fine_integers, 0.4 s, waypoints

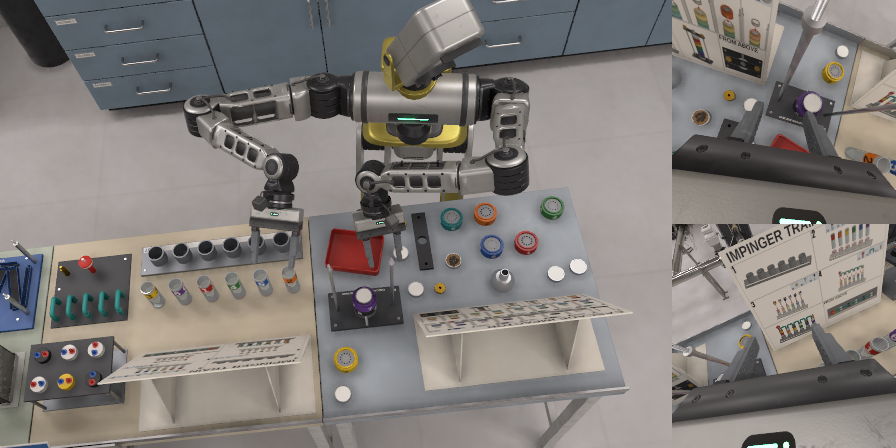R 487 -293 245, 82 -6 -57, -8 -100 0, 74. L 431 -49 169, 54 16 -82, 29 -96 0, 56. Base. Camera 1126 25 1625, -47 -12 -88, -10 99 -8
48678,-29303,24454,27515,-1063,14420,7407,43090,-4861,16929,-28917,-4264,-9009,5569,0,0,0

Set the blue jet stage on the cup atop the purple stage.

45192,-14950,20629,29173,2807,13460,7407,43012,9978,20575,-28186,-6775,-8207,5569,1,2,1
